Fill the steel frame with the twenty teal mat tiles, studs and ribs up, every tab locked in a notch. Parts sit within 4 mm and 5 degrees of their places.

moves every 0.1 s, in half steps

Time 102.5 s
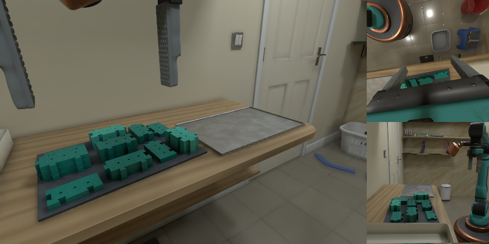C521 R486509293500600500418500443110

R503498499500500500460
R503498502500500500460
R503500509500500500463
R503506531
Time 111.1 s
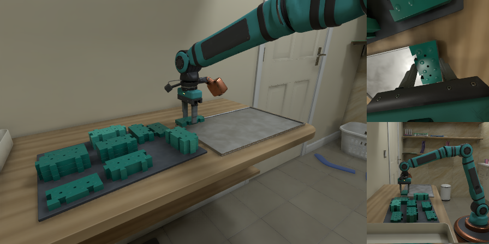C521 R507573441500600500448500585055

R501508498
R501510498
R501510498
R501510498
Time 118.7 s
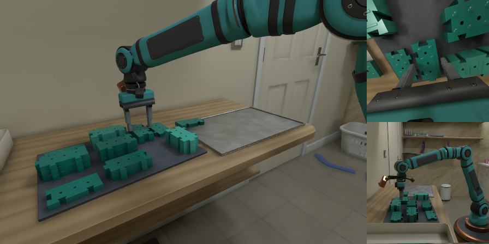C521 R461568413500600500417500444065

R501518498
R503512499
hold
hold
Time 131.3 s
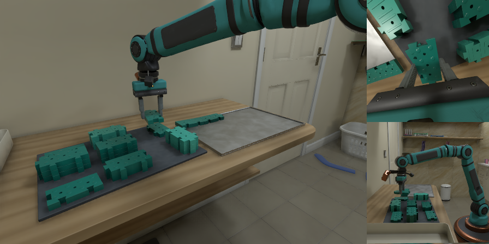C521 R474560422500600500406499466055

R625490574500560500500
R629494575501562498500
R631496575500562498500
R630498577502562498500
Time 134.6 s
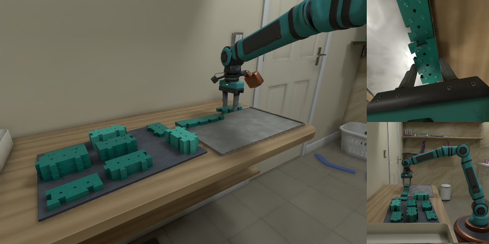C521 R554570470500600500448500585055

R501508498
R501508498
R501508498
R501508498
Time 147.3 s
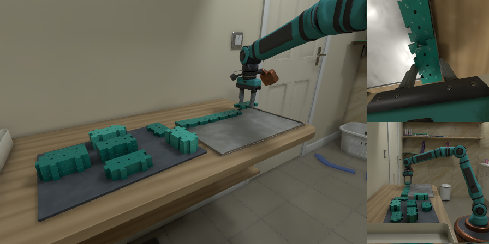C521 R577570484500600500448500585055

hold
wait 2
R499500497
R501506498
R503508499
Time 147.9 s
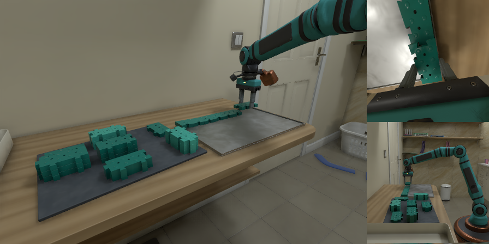C521 R577571484500600500448500585055

R503510499
R501508498
R499508497
R499506497
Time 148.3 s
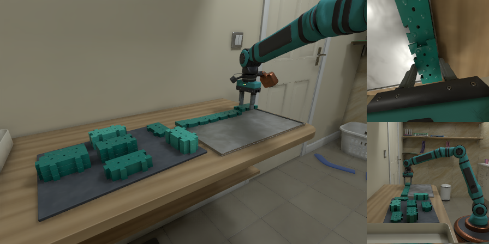C521 R578573484500600500448500585055

R499508497
R499508497
R499508497
R499506497
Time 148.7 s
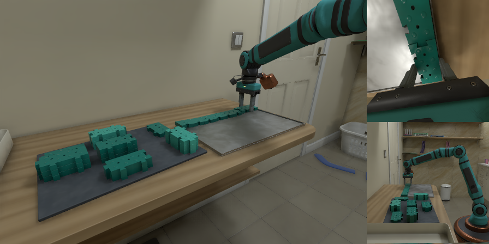C521 R578575484500600500448500585055

hold
hold
hold
R500496500500502500510
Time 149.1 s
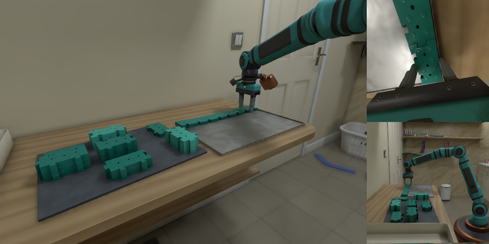C521 R578576484500600500448500585058

hold
hold
R499498497
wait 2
R499484497
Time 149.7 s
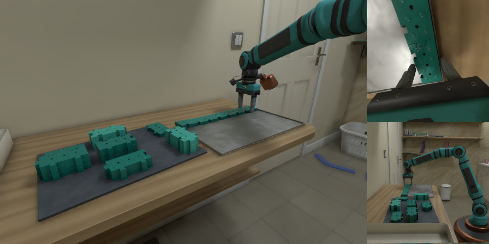C521 R578576484500600500449500586065

R496468495
R484446484
R465432469501498498500
R436426447
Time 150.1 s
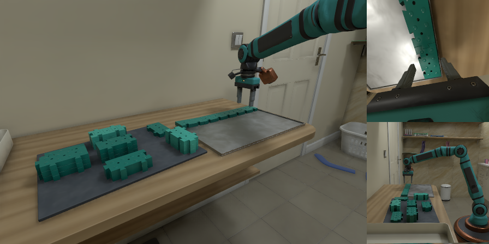C521 R574566481500600500448500586065

R410430429500498500500
R393448414
R384468406499498502500
R379486403
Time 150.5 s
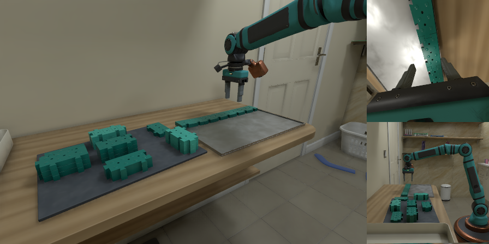C521 R554558466500600500447500585065

R377494401500496500500
R378496401
R378498401
R379500403499498502500
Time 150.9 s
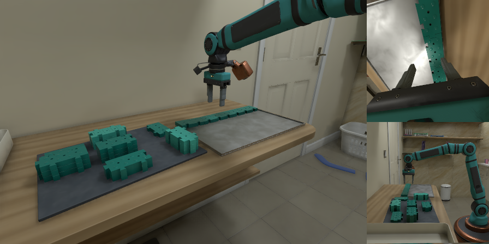C521 R532558448501600501446500584065

R379500403
R380498402
R378498401499496502500
R379500403
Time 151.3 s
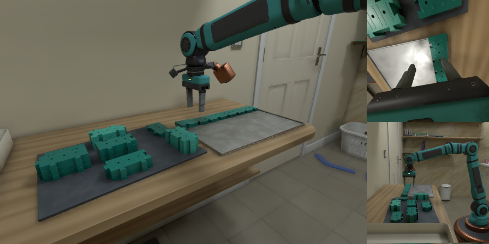C521 R510557430500600501445499583065

R379500403
R379500404497498501500
R379498403
R379500403499498502500
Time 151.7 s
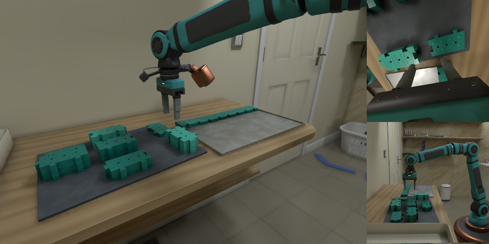C521 R490558415501600500444500583065

R380500403499498502500
R380500403499496502500
R379498404
R383500408
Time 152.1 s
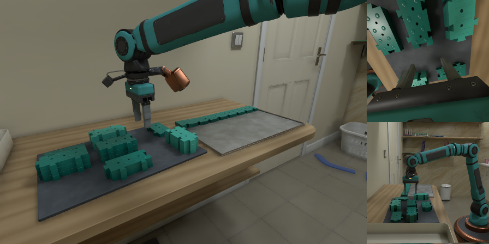C521 R465558395501600501443500582065

R393502416499498502500
R416504435
R441508452
R468508475
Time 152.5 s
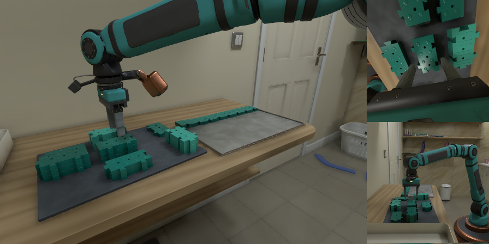C521 R450559384501600501442500581065

R486508488
hold
hold
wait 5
R506498502
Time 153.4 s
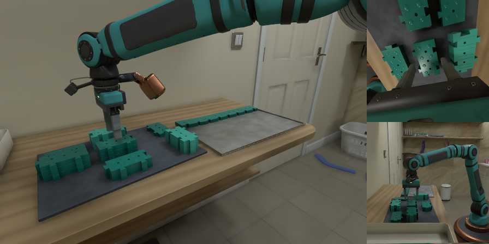C521 R449560383500600500442500581065

hold
hold
hold
R503504500
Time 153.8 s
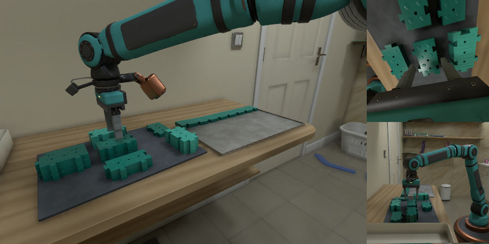C521 R450560383500600500442500581065

R504512501
R504520501
R504524501
R503524500
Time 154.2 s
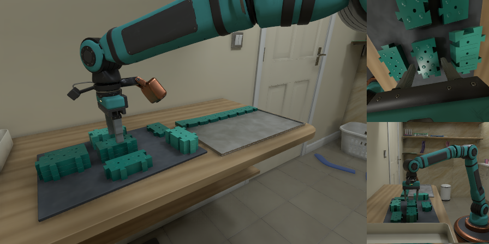C521 R450563383500600500442500581065

R503522500
R503516500
R503510500
hold
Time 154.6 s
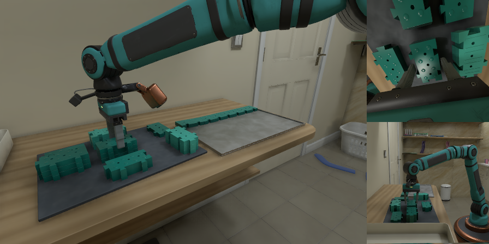C521 R450567383500600500442500581065

hold
hold
R502498501500500500482
hold
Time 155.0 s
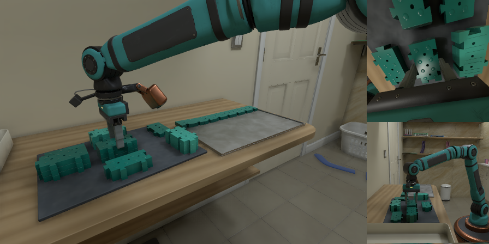C521 R450568384500600500442500581055

hold
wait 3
R503486500
R506472502500496500500
R520456509500488500500
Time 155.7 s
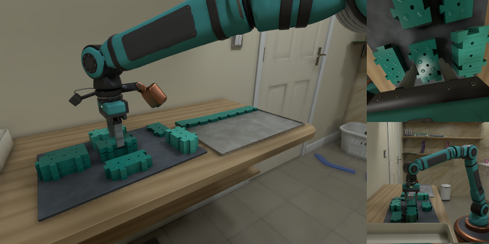C521 R450566384500600500441500581055

R538450522500476500500
R569458542500458500500
R595472560500440500500
R616486575500428500500
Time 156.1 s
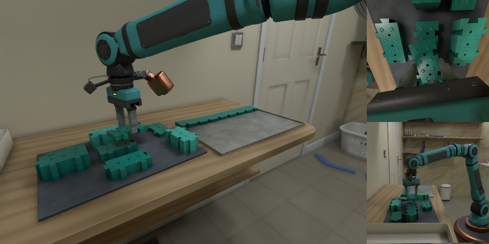C521 R461559391500600500424500565055

R625492580501422502500
R629496581501418502500
R630498581502418499500
R630496582502418499500
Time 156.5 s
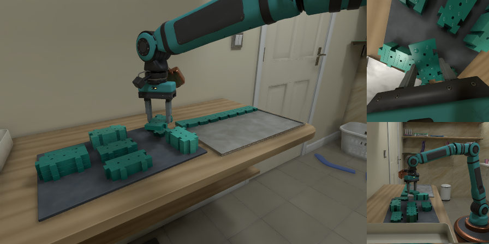C521 R480559403499600499403500525055

R629498584502418500500
R630496583502418500500
R630498583502418500500
R629496583502418500500
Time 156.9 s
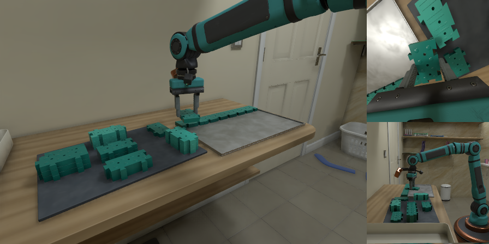C521 R507559421500600500406500466055

R630496583500416500500
R630498583501416498500
R630498583501418498500
R629498582501418499500
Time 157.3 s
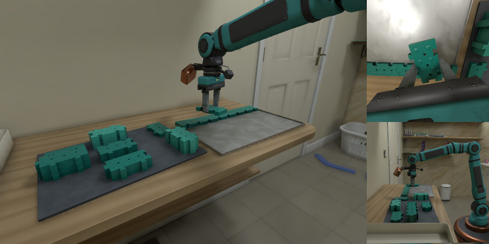C521 R530559436500600500436499423055

R627496582502418499500
R628496583502416499500
R628498582500418500500
R629502582500418500500
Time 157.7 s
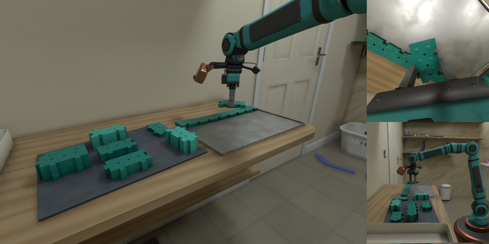C521 R551558450500600500478500403055

R627508581500418498500
R623518578502420498500
R611528572502426498500
R590538556500442498500
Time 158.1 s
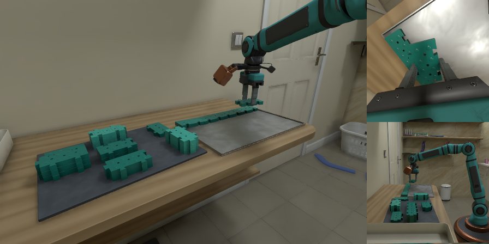C521 R574561464499600500529500404055

R562540540501460498500
R532534522501478498500
R514526508
hold
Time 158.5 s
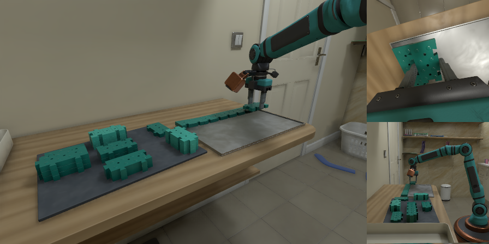C521 R585568472500600500551500414055

R499502497
R498496499500500500500
hold
hold
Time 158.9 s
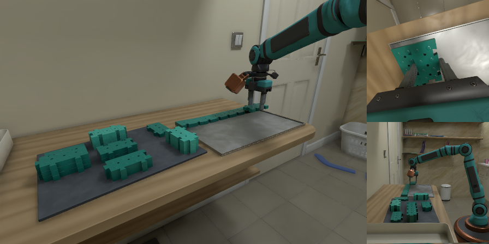C521 R585570472500600500551500414055

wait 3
R498498496
R496498495
hold
R498496496
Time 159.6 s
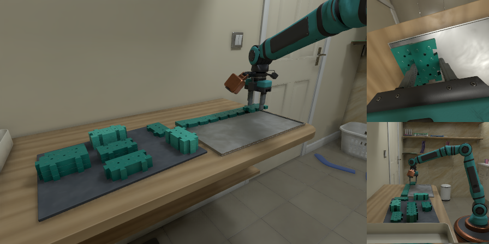C521 R584570471500600500551500414055

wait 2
R499498497
R499502497500498500500
R498508496
R498510496
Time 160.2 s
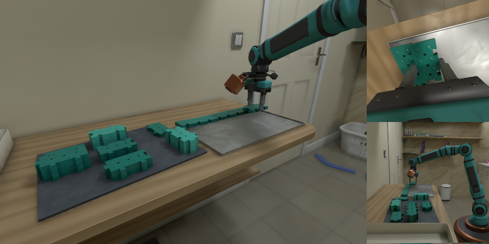C521 R584571471500600500552500415055

R499510497
R499508497
R499508497
R499506497
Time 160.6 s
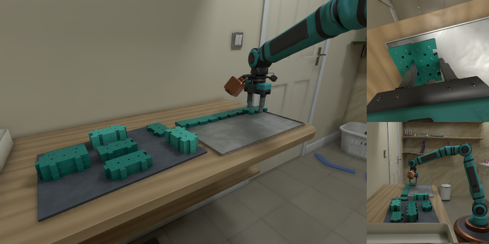C521 R584573471500600500552500415055

hold
hold
hold
R499498497500500500510
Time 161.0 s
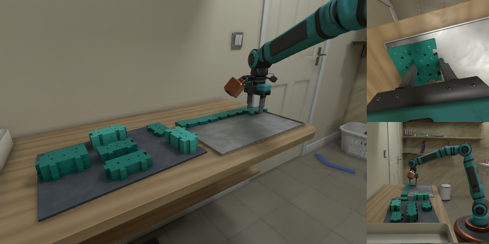C521 R584573471500600500552500415055

hold
hold
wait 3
R494484494500502500500
R487468487500506500500
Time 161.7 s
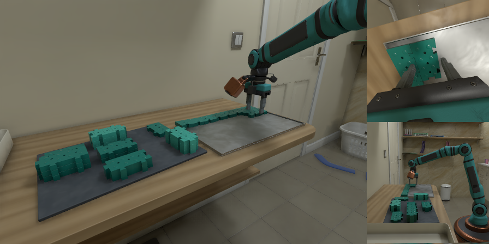C521 R584573471500600500552500415065

R464448467500516500500
R442436445502530501500
R416432421502542501500
R397438405500552500500
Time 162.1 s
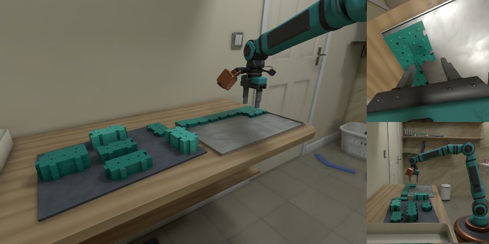C521 R574563463500600500537500407065

R386458397500556500500
R383478396500558500500
R385492395500558500500
R385496395500558502500
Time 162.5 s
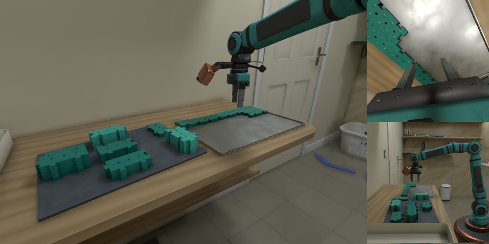C521 R553558444501600500501500400065

R384498394500558502500
R384498395500558502500
R382500395498558502500
R382500395499558502500
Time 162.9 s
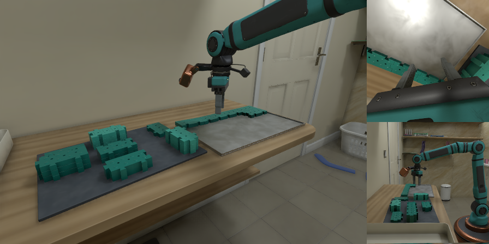C521 R532558425501600500465501406065

R383498394499558503500
R386498393500558500500
R389500399500556500500
R398502407498552501500
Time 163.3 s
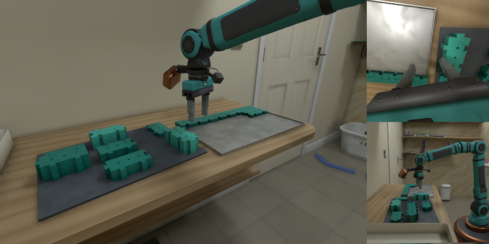C521 R511558406501600500433501426065

R419504428500540503500
R442506448500528503500
R469508472499516502500
R487508487
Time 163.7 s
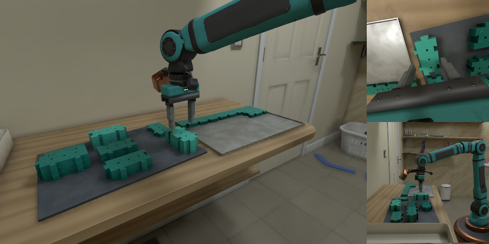C521 R499559395500600500419501441065

hold
hold
hold
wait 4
R504498501
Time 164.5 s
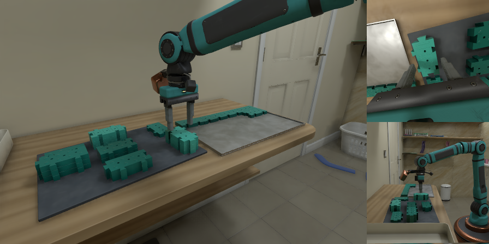C521 R498560395500600500419500442065

hold
hold
hold
R503504500
R503512500
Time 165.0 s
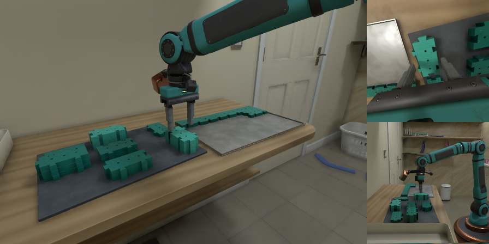C521 R499560395500600500419500442065

R504522501
R504526501
R503526500
R501522498
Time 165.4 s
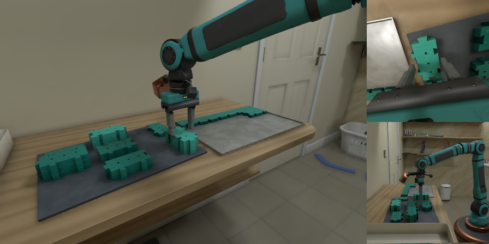C521 R499565395500600500419500442065

R500516500
R503510500
R503504500
hold
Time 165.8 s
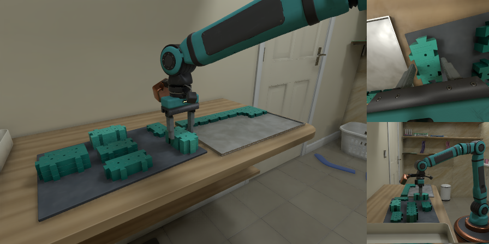C521 R499568395500600500419500442065

hold
R503498500500500500482
hold
hold
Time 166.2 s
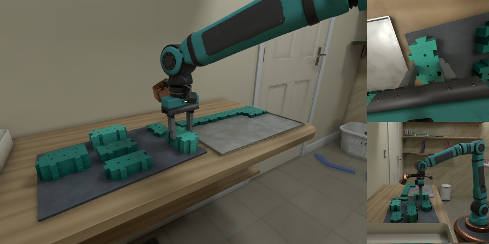C521 R499568395500600500419500442055

hold
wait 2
R503488500
R505480504
R515470513502492501500
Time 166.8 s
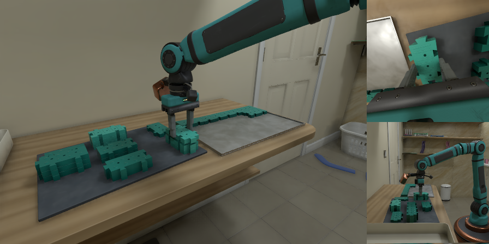C521 R499566396500600500419500442055

R531468529502480501500
R555476553500462500500
R578486575500448500500
R595496592500438500500
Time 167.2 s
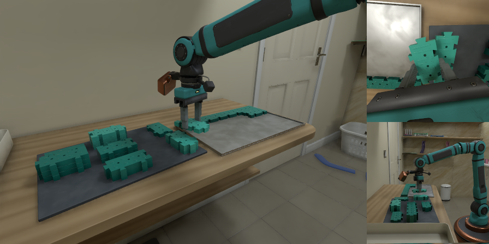C521 R510563406500600500436500423055

R603496598500432500500
R605496602502430499500
R606496603502428499500
R606498602502428499500
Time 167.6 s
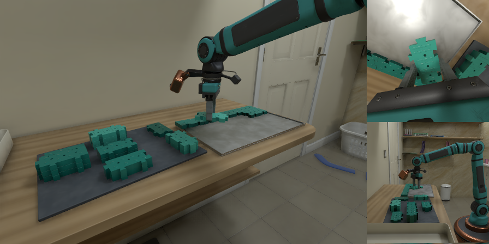C521 R528562425499600500477500403055

R605498604500428500500
R604498603500430498500
R605500602502430498500
R601506597502432498500
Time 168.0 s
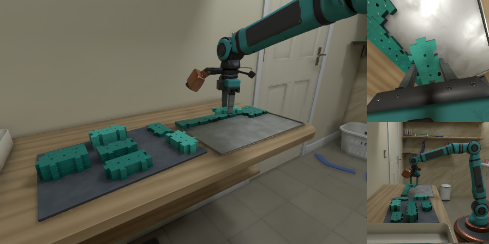C521 R547563444499600500522500402055

R593516590502436498500
R573524572501450498500
R553528551501464498500
R527526527
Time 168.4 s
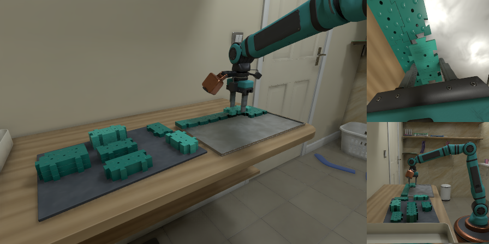C521 R560567457500600500550500413055

R512518511500492500500
R502510501
hold
hold
R499498497
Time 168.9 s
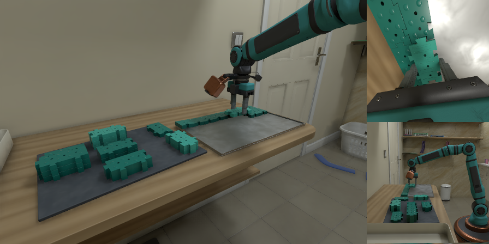C521 R561570457500600500552500414055

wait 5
R499496497
R498496496
hold
hold
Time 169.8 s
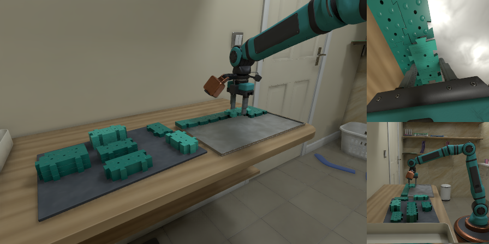C521 R561570457500600500552500414055

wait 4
R501500498
R501504498
R503508499
R503510499
